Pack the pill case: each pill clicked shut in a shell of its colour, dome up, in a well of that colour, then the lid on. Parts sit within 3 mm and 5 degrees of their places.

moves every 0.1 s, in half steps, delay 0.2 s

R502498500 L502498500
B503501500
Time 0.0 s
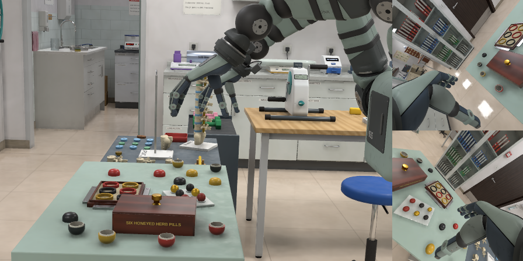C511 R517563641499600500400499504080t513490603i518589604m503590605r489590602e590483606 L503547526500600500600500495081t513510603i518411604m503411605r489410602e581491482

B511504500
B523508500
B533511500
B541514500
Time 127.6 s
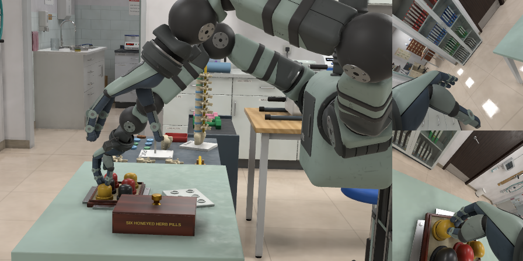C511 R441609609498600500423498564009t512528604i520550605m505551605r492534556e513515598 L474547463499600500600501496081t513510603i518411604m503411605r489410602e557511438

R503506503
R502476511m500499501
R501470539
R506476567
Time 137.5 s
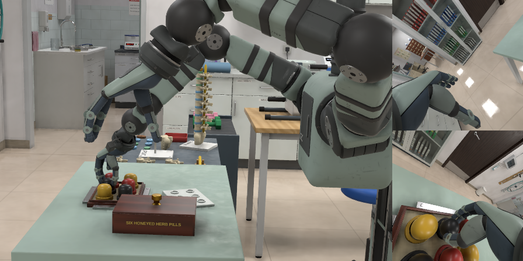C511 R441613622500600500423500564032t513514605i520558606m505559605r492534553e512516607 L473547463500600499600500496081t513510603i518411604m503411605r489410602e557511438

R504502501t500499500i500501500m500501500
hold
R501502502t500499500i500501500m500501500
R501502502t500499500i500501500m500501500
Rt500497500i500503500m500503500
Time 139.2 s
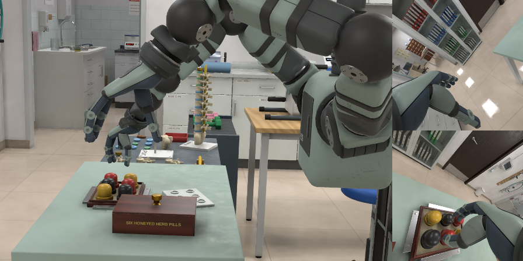C511 R454594604500600500423500564042t513512605i520567606m505567605r492534555e526497596 L473547463500600499600500496081t513510603i518411604m503411605r489410602e557511438

R560496422e520490470
R560498422e508496483
R558502424e504502484
R555506427500500500500e496510483
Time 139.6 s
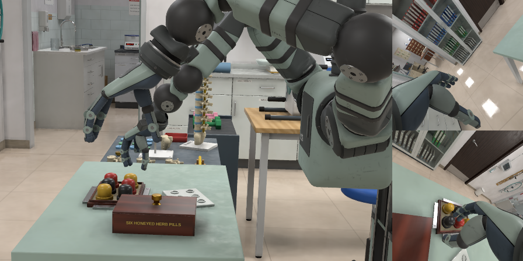C511 R467592587500600500423500564042t513512605i520566606m505567605r492534555e531494589 L473547463500600499600500496081t513510603i518411604m503411605r489410602e557511438

R542514446e490516483
R526520467e484520488
R512516484e482518498
R505506497e486510505
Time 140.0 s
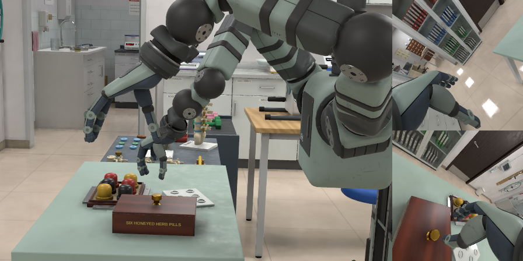C511 R477594573500600500423500564042t513512605i520566606m505567605r492534555e529497586 L473547463500600499600500496081t513510603i518411604m503411605r489410602e557511438

Re493506504
hold
R502498500
hold
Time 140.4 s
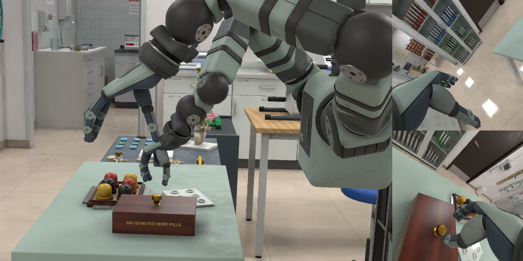C511 R478596571500600500423500564042t513512605i520566606m505567605r492534555e528498587 L473547463500600499600500496081t513510603i518411604m503411605r489410602e557511438

hold
hold
R501526502t500504500i500495500m500496500
R502552500t500505500i500494500m500495500
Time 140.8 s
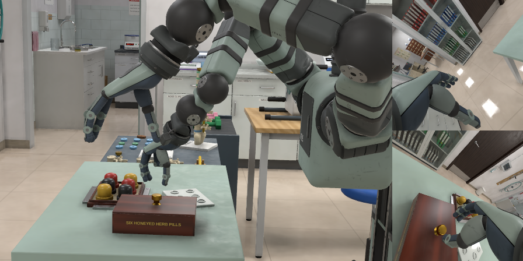C511 R478596571500600500423500564042t513512605i520566606m505567605r492534555e528498587 L473547463500600499600500496081t513510603i518411604m503411605r489410602e557511438

R502554499t500505500i500494500m500495500e467542492
R502540500t500505500i500493500m500495500e466538504
R503524503t500504500i500493500m500495500e478526505
R503512503t500504500i500493500m500495500
